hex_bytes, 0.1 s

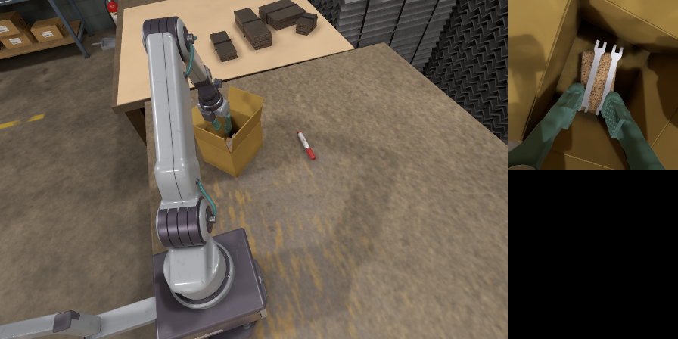R -157 604 621, 7 99 15, 91 0 -41, 22. Camera 741, -7 81 59, 100 9 0

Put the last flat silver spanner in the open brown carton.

8118116B48558687FFC7B
